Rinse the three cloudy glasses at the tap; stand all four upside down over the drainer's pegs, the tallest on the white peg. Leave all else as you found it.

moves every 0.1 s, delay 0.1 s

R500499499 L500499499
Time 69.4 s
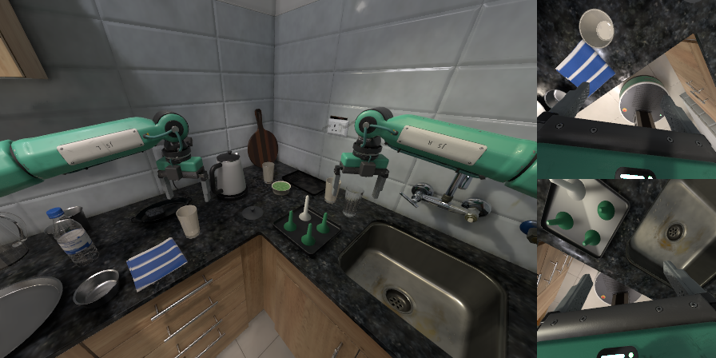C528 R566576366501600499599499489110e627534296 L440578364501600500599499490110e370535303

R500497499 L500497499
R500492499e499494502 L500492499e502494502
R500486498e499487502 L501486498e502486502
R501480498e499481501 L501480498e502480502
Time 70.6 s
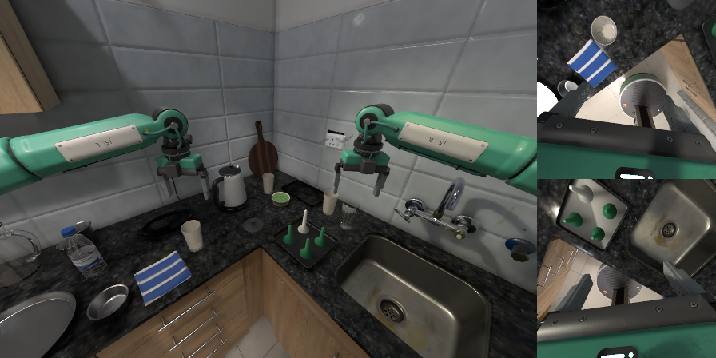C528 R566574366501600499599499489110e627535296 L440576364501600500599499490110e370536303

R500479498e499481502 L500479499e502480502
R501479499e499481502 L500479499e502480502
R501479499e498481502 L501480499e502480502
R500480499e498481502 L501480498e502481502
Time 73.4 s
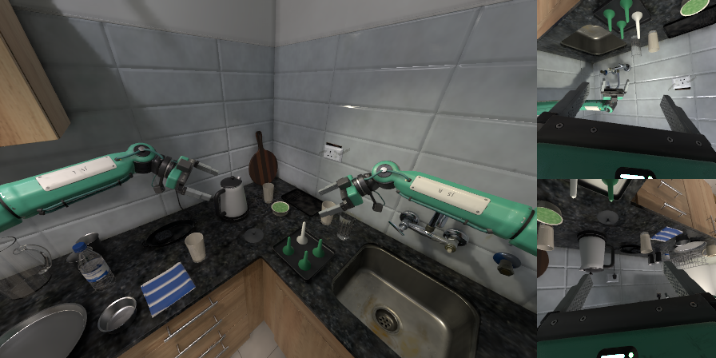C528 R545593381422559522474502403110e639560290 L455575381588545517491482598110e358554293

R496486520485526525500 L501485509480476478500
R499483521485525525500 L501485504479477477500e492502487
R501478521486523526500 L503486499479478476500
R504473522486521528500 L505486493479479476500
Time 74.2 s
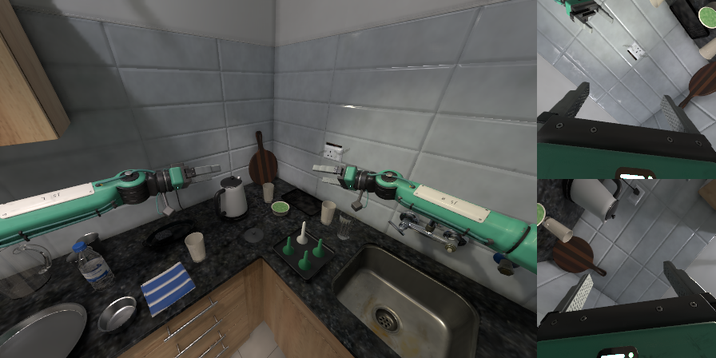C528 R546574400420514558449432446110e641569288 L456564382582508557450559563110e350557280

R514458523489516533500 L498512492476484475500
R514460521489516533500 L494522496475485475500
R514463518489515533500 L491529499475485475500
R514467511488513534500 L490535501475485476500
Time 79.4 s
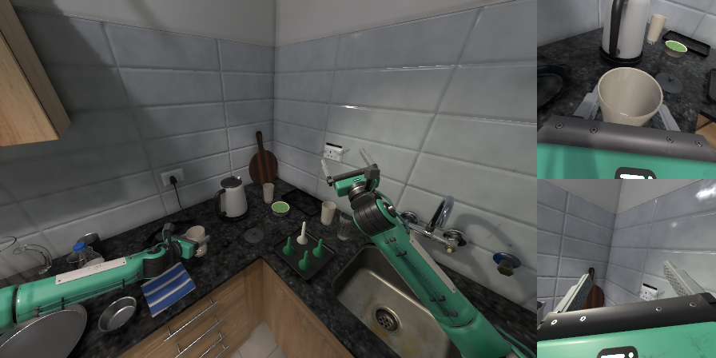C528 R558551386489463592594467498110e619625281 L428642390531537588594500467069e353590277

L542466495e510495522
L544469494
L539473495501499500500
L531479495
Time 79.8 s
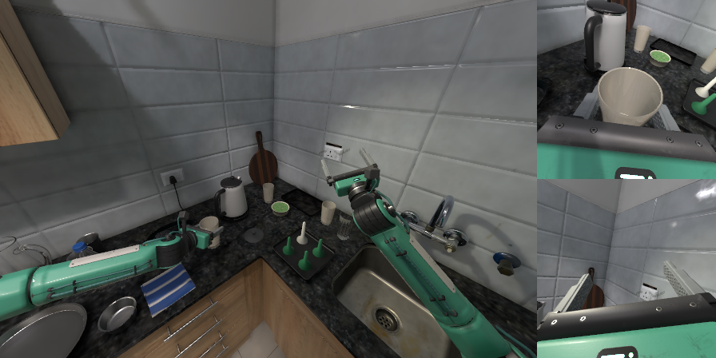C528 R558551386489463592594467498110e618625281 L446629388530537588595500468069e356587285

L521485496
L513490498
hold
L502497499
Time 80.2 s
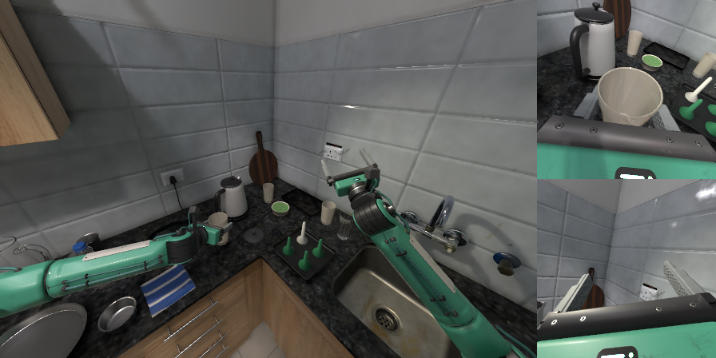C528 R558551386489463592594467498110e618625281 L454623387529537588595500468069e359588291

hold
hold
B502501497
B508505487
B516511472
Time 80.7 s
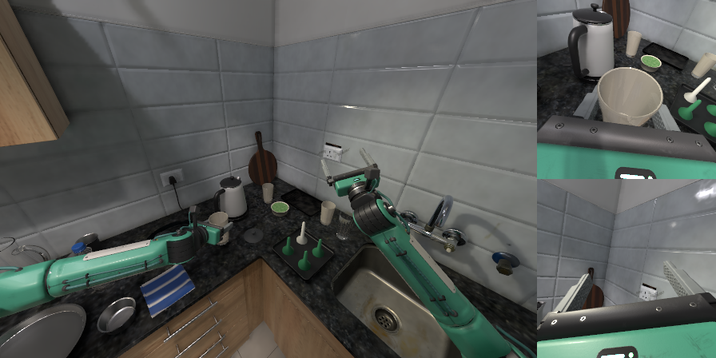C528 R558550386489463592594467498110e618625281 L454623388529537588595500468069e360588291

B524516458
B531521447
B537524437
B541526431
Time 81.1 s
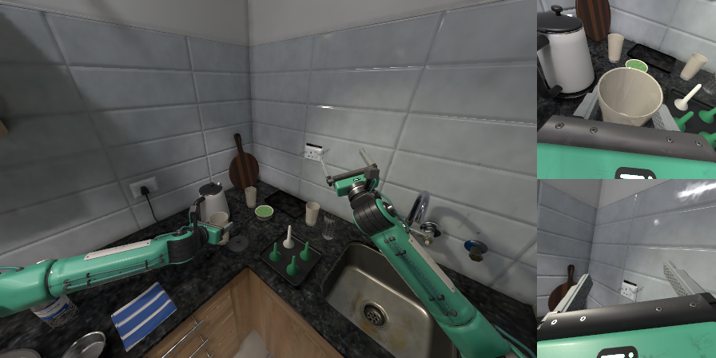C528 R558551387489463592594467498110e618625283 L454623388529537588595500468069e359588286

L501498497 B544527427
B543527427
B542526429
B538523435
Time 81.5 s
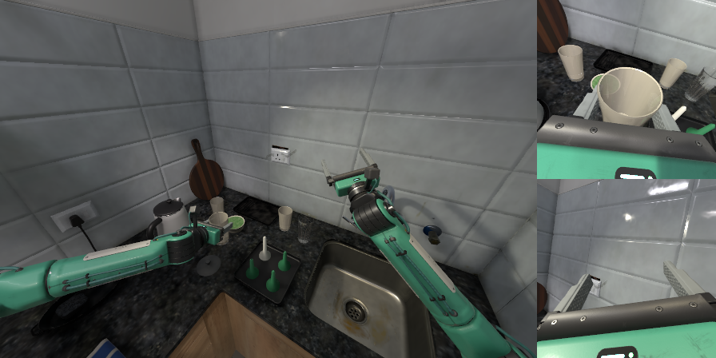C528 R558551386488463592594467498110e618625282 L454624387529537588595500468069e359588285

B533520443
B526517455
B518513468
B509507483
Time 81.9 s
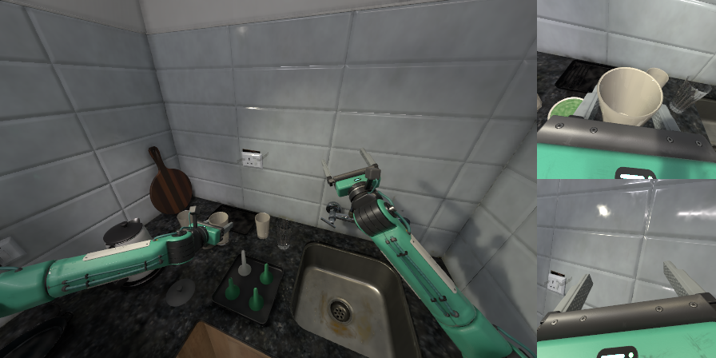C528 R558551386488463592594467498110e618624280 L454623387529537588595500468069e359588287

L500497497500500500500
hold
hold
hold
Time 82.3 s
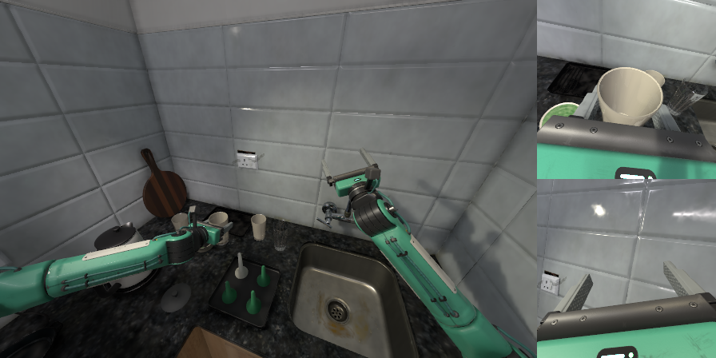C528 R558550386489463592594467498110e619625281 L454623387529537588595500468069e359588291

hold
hold
hold
hold
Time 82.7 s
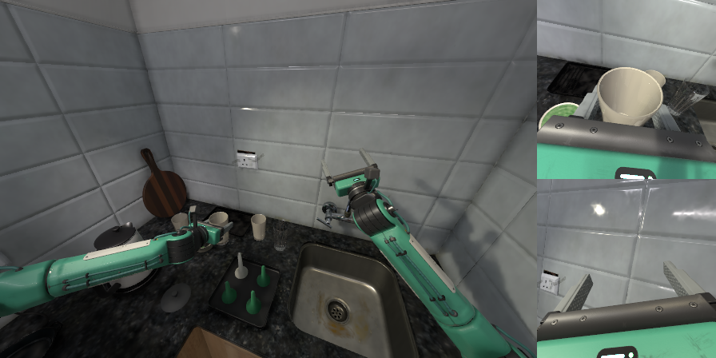C528 R558551386489463592594467498110e618625281 L454623387529537588595500468069e360588291

hold
hold
R500506500497501500500
R499514502494501500460
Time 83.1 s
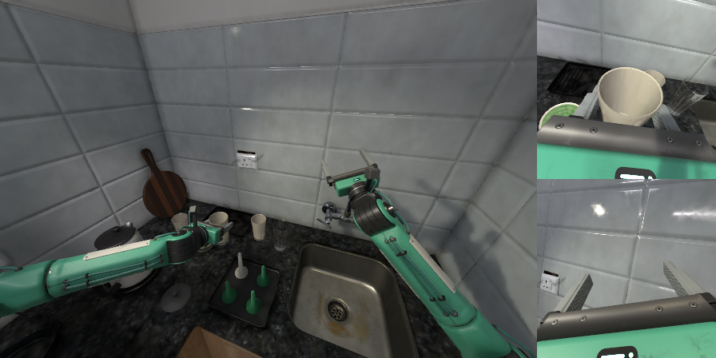C528 R558551386489463592594467498110e618625281 L454623388529537588595500468069e360588291

R499527504489503500460
R499540506483506500460
R498551507479508500460e493502504
R498559508478510501460e488506505
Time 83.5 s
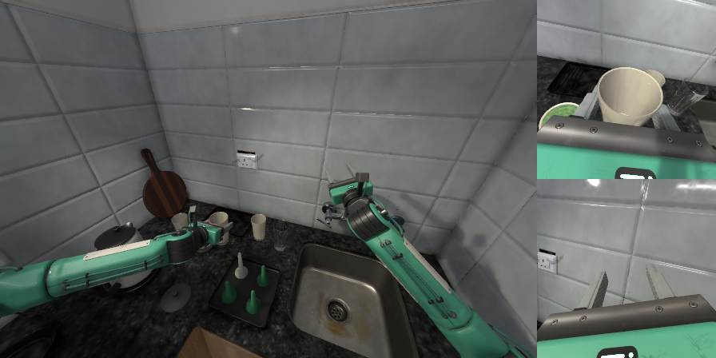C528 R557565389495482598594466499049e618625281 L454623388529537588595500468069e360588291

R499563507480512501461e482512503
R499563505483513500500e477516501
R500562504488513500500e475520496
R501562503493513500500e474523492
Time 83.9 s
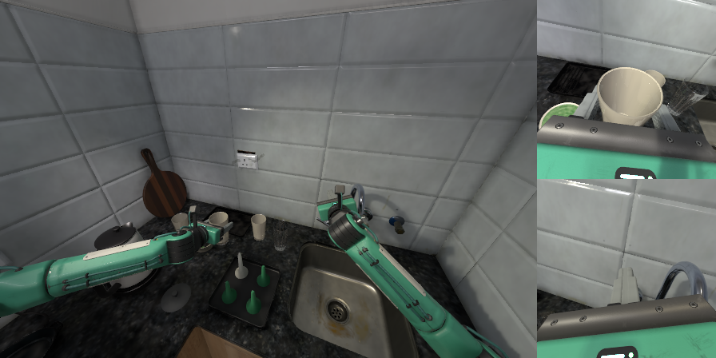C528 R557592392512510599593465492000e612630282 L454623387529537588595500468069e360588291

R502560503498513500500e474524488
R502556503501512501500e475523487
R502547502504509501500e480519488
R502538502505506501500e485514489
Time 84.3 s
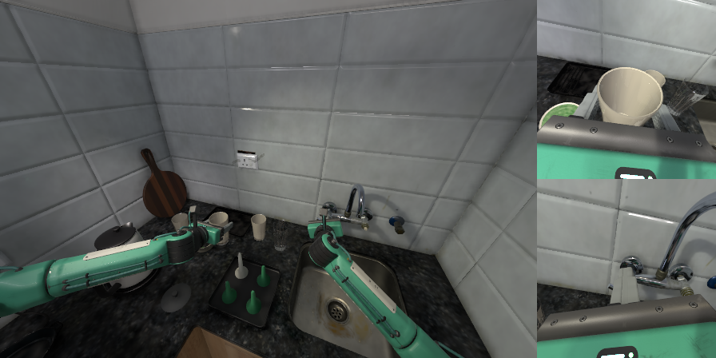C528 R557618394530512595591466476000e601640277 L454623387529537588595500468069e360588291

R502525501504504501500
R501514500503502500500
R501506499502501500500
hold
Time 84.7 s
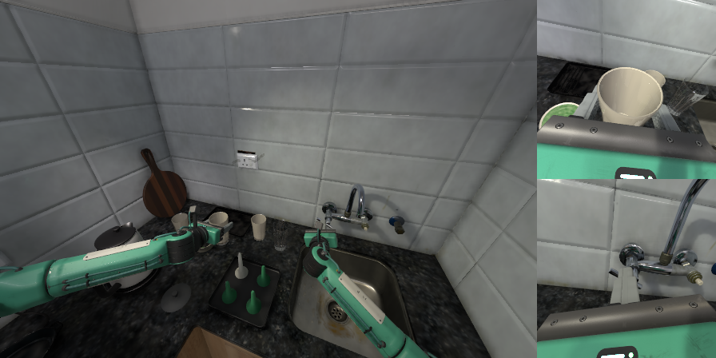C528 R557628395535507594590468469000e596644273 L454623387529537588595500468069e360588291

hold
R501498499
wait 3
R501498499
hold
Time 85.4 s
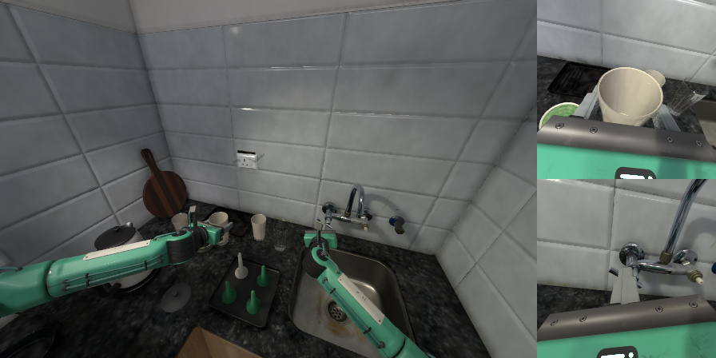C528 R557628395535507593590468469000e596644273 L454623388529537588595500468069e360588291

hold
hold
R503499502
R505499507
R507499514
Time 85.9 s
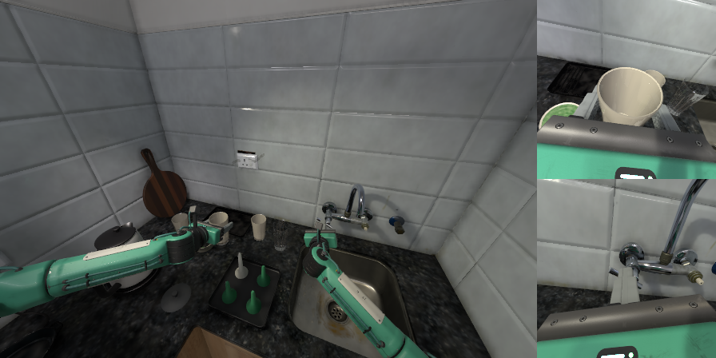C528 R558628396535507593590468469000e596644273 L454623388529537588595500468069e360588291

R509500520
R511500524
R509502523
R504506516e497493512
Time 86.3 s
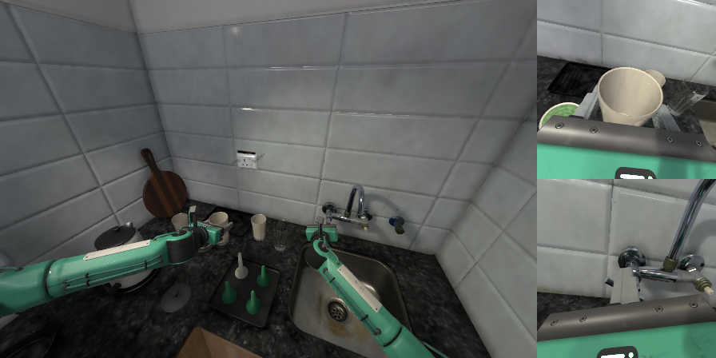C528 R560628403535507593589468469000e595642278 L454623388529537588595500468069e360588291

R499510508499499499500
R497512504
R496513501500499499500
R497516500500498498500
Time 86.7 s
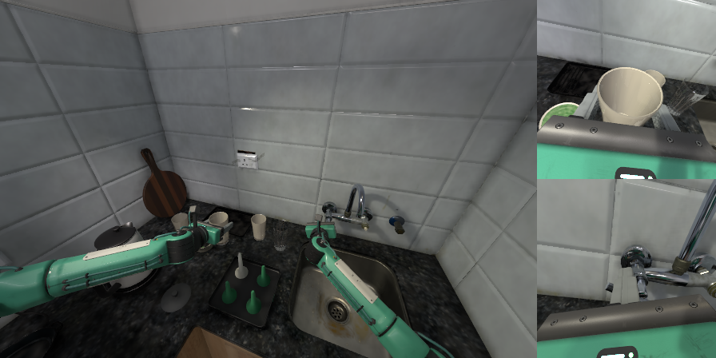C528 R561632410534507594589467470000e593640281 L454623387529537588595500468069e360588291

R499516500499498497500
R501515499499498497500
R503514497499498498500
R503511497499499499500
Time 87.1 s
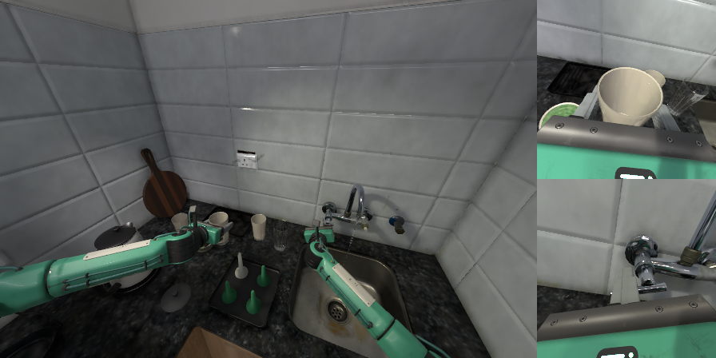C528 R560638410532506594589463472000e593641279 L454623388529537588595500468069e360588291

R504509498499500499500
hold
hold
hold
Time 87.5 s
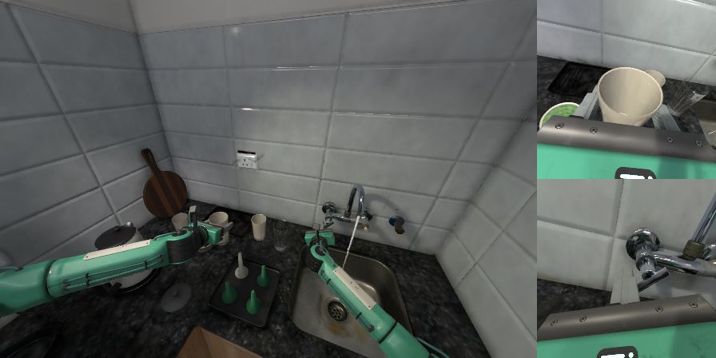C528 R561641410531506595588461473000e594642279 L454623388529537588595500468069e360588291

hold
hold
R501500499 L507499498
R500499498 L514501498
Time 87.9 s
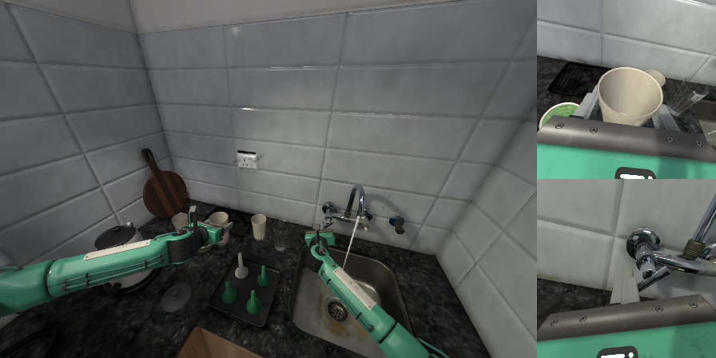C528 R561641410531507595588461473000e594642279 L454623388529537588595500468069e360588291

R497497493 L526504497500499500500
R494494487 L537506496500498500500
R494490476498500502500e507504490 L547507494500498500500e534522529
R497485467496500505500e512504486 L553509494500498500500e541523531
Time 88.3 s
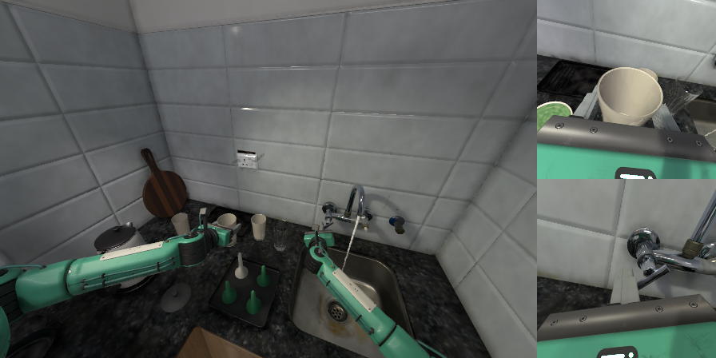C528 R559641407531507595588461473000e594643277 L464626387528537588595500470069e366594297

R503476465492501509500e514502488 L557510493500498500500e546525530
R510468466487501512500e515497494 L557512492500498500500e549525527
R514462467485500516500e517493499 L555513492e549524523
R516460467485499518500 L554514492e549522519
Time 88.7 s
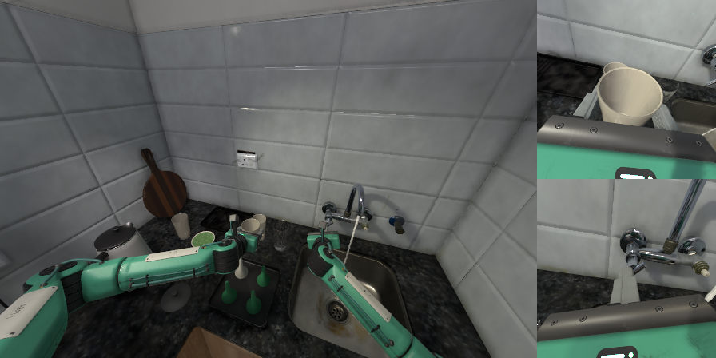C528 R560631393530522593592469477000e600643272 L487631385525537589596500473069e385604310

R516459467486497520500 L554516490e549521515
R515459465487496522500 L554517488e550520512
R515461463490496523500 L553518488500501500500e548519508
R514462463492495524500 L553520488500503500500e548518505
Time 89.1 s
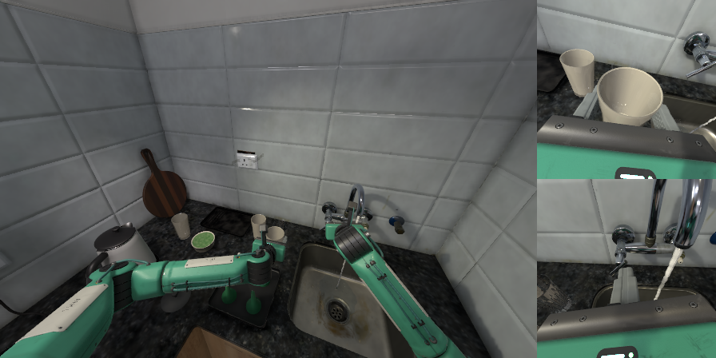C528 R567615379517548586599493485000e607639272 L510638382525537589596500473069e405613317

R513466465494494523500 L552521487500503500500e546516502
R511469468495494521500 L552521487500504500500e546514500
R508476475497496516500 L551521488500505500500e544512499
R505482482498497512500 L551523489500506500500e544510497
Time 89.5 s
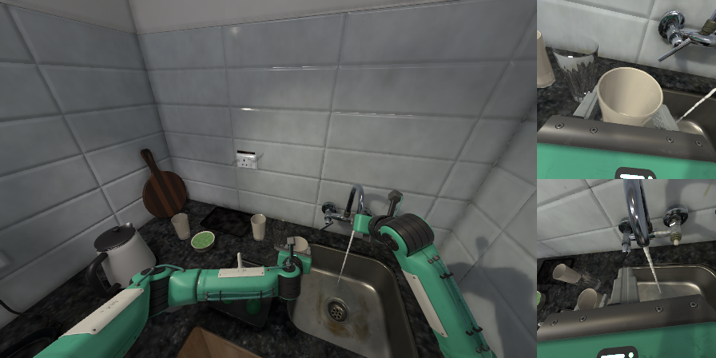C528 R572602366495558581597521492000e612638269 L530646378528537589595500470069e426621318

R502489489498498507500 L551523489500507500500e543508496
R501494494499499503500 L551523489500508500500e542507494
L550524490500508500500e542505493
L548523493500508500500e541503492
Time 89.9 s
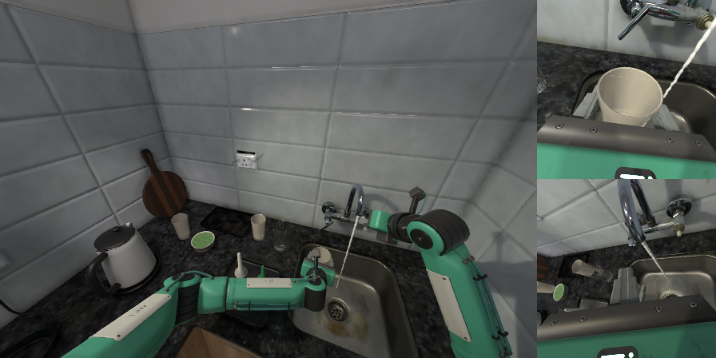C528 R574596360482559579593535495000e613638269 L556658373537537585592500460069e444625316

L545521500499508500500e541500492
L540519507499506500500e541496492
L533514516500504500500e540493493
L527511521500503500500e538491493
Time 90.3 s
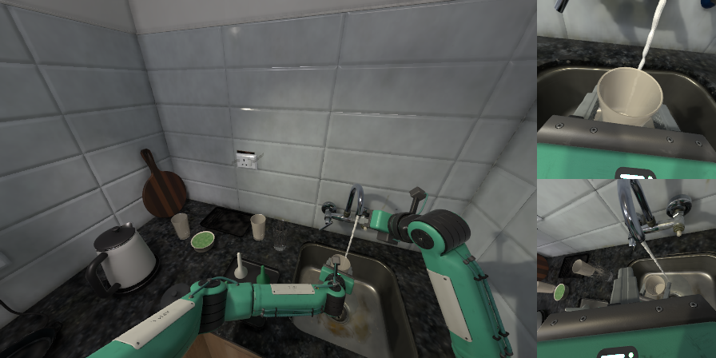C528 R574596360482559579593535495000e613638269 L576668373545537581587500451069e462625313

L517506520e530491495
L509502515
L502499508
hold
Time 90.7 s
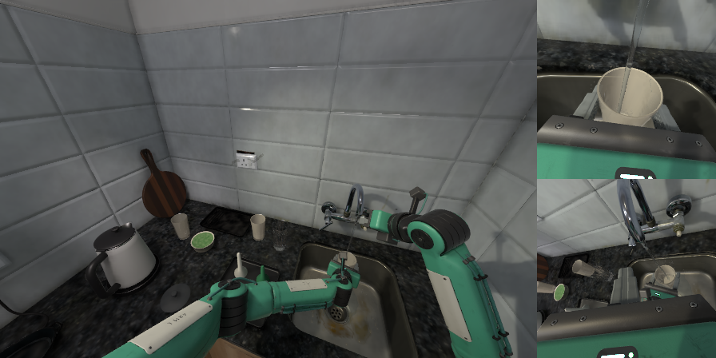C528 R574596360482559579593536495000e612638269 L585672381547537580586500449069e475622310

hold
hold
hold
hold
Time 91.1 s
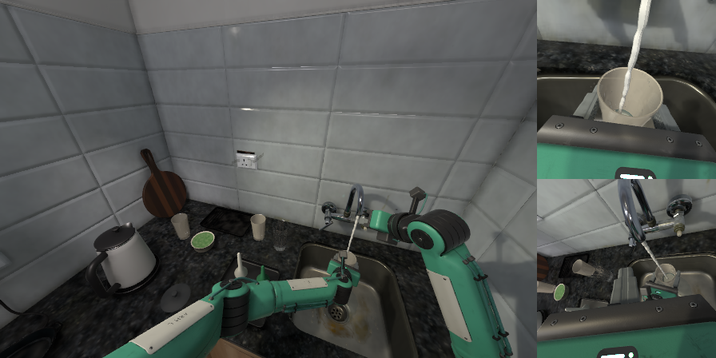C528 R574596360482559579593536495000e613638269 L586672382548537580586500449069e476622310

R498499499 L497498499
R496499499
L497499500
hold
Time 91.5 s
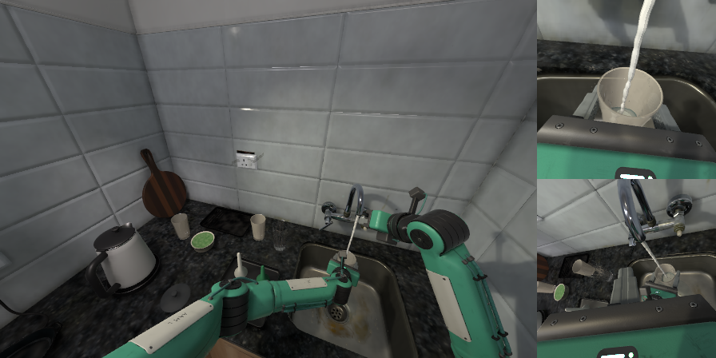C528 R573596360482559579593536495000e612638269 L585672382547537580586500449069e475622310

L499498499
hold
hold
hold
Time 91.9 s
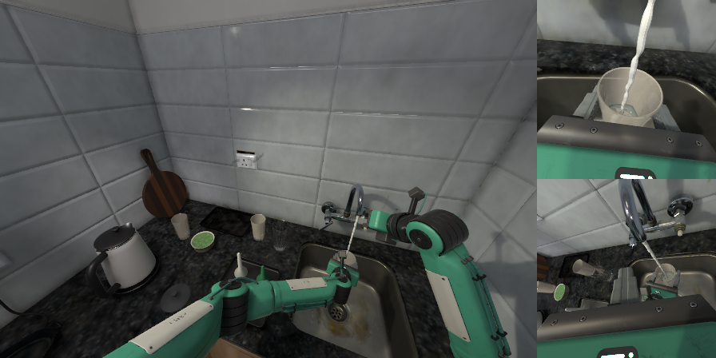C528 R573596360482559579593536495000e612638269 L585672382547537580586500449069e475622310

hold
hold
hold
hold
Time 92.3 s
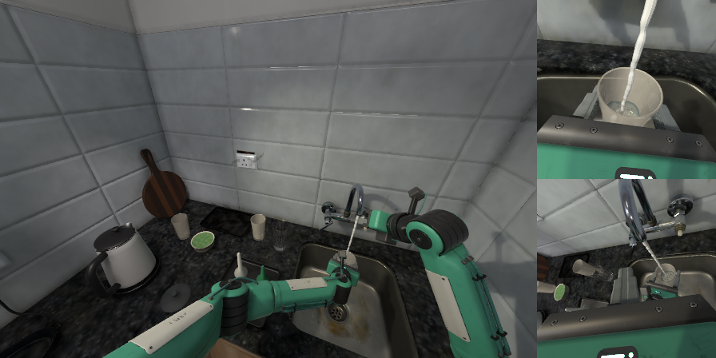C528 R573596360482559579593536495000e612638269 L585672382547537580586500449069e475622310

hold
hold
hold
hold
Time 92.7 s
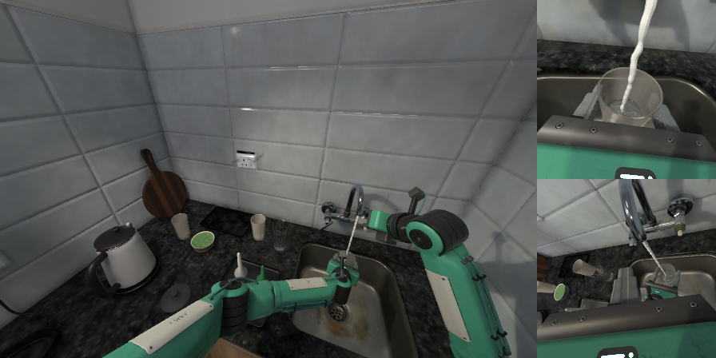C528 R573596360482559579593536495000e612638269 L585672382547537580586500449069e475622310

hold
hold
hold
hold
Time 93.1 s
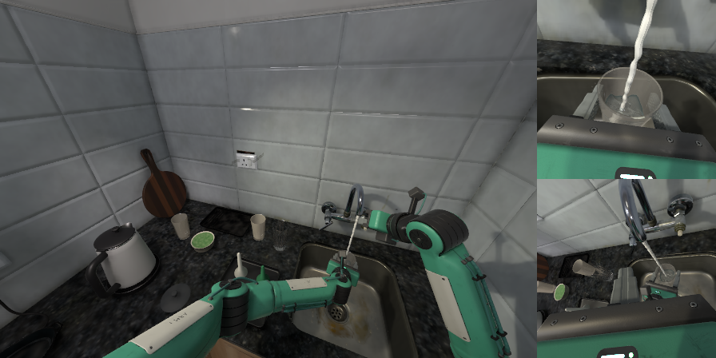C528 R573596360482559579593536495000e612638269 L585672382547537580586500449069e475622310

hold
hold
hold
hold
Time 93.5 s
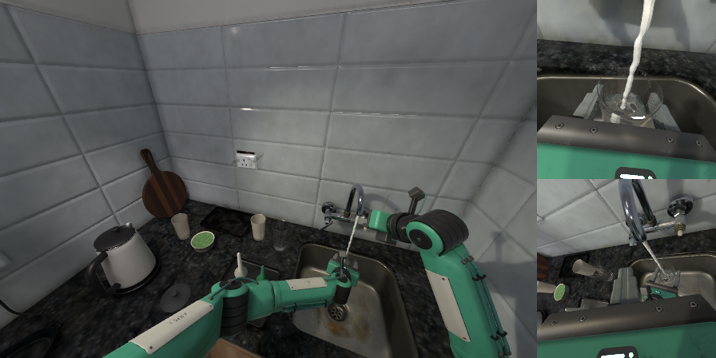C528 R573596360482559579593536495000e612638269 L585672382547537580586500449069e475622310

hold
L496498495500500499500
L493498490498500498500
L489498482497500496500
